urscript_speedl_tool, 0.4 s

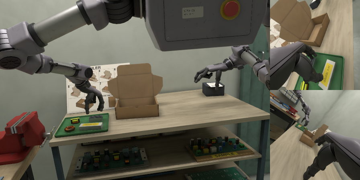R 368 269 1047, -41 91 6, -90 -41 14, 96, tips 15 -12 123, 26 106 124, 5 106 126, -11 40 66, -27 38 60. L -231 326 927, -14 99 -7, -60 -14 -78, 62, tips 15 -9 124, 24 -87 126, 5 -85 125, -11 -40 67, -27 -38 60. Base. Camera 1268, -2 25 97, 100 8 0

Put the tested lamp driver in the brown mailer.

speedl(in_tool([0.000, 0.000, 0.000, 0.00, 0.00, 0.00]), a=5) # right
rq_move(0) # right
set_thumb([0.000, 0.000, 0.000]) # right
set_index([0.000, 0.000, 0.000]) # right
set_middle([0.000, 0.000, 0.000]) # right
set_ring([0.000, 0.000, 0.000]) # right
set_little([0.000, 0.000, 0.000]) # right
speedl(in_tool([0.015, 0.035, 0.067, 0.46, 0.19, -1.36]), a=5) # left
rq_move(99) # left
set_thumb([0.000, 0.004, 0.000]) # left
set_index([0.000, 0.006, 0.000]) # left
set_middle([0.000, 0.000, 0.000]) # left
set_ring([0.000, 0.000, 0.000]) # left
set_little([0.000, 0.001, 0.003]) # left
set_base([0.000, 0.000, 0.000])
